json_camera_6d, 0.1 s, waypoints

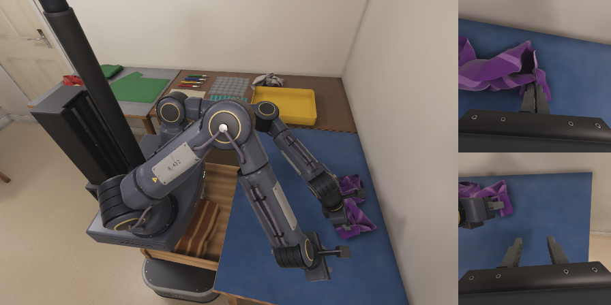R 277 309 628, 61 41 67, 6 83 -56, 45. L 420 261 773, 57 71 41, -23 62 -75, 2. Base. Camera 1589, -5 -69 -72
{"right": {"position": [0.277, 0.309, 0.628], "rotation": [0.788, -0.383, -0.482, 0.059, 0.826, -0.561], "gripper": 0.045}, "left": {"position": [0.420, 0.261, 0.773], "rotation": [0.792, -0.332, -0.512, -0.227, 0.618, -0.753], "gripper": 0.002}, "base": [0.000, 0.000, 0.000]}

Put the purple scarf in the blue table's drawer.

{"right": {"position": [0.276, 0.308, 0.628], "rotation": [0.788, -0.383, -0.482, 0.059, 0.826, -0.561], "gripper": 0.045}, "left": {"position": [0.419, 0.253, 0.766], "rotation": [0.793, -0.332, -0.512, -0.227, 0.618, -0.753], "gripper": 0.003}, "base": [0.001, 0.000, 0.000]}
